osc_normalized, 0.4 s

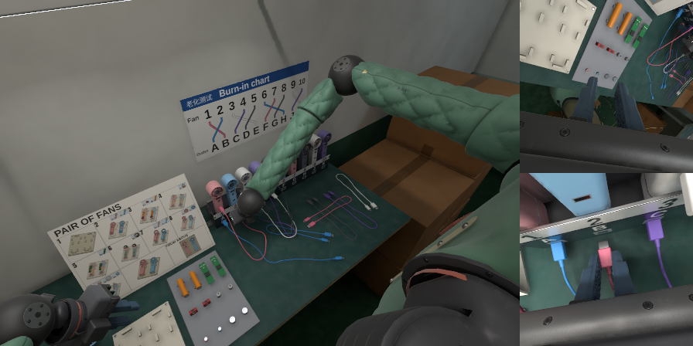R 719 100 37, 47 0 -89, -1 -100 0, 15. L 486 514 255, 14 -48 -87, 24 -83 50, 24. Base. Camera 122 372 842, 64 -40 -66, -57 -82 -5

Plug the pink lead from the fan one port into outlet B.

[0.041, -0.010, -0.001, 0.001, -0.031, 0.002, 1.00, 0.000, 0.000, 0.000, 0.000, 0.000, 0.000, 0.56, 0.000, 0.000, 0.000]
